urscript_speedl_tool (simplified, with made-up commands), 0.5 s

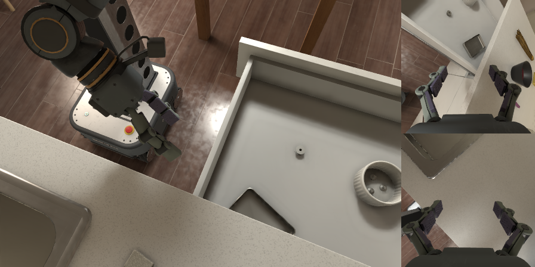R -863 385 261, 17 90 -40, -90 -1 -43, 106. L -78 443 173, 57 73 -38, 13 -53 -84, 90. Camera 633, -6 93 37, 100 7 0

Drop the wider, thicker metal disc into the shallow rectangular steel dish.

right: speedl(in_tool([0.000, 0.000, 0.000, 0.00, 0.00, 0.00]), a=5)
right: rq_move(0)
left: speedl(in_tool([0.135, -0.060, 0.181, -0.08, 0.12, 0.86]), a=5)
left: rq_move(167)
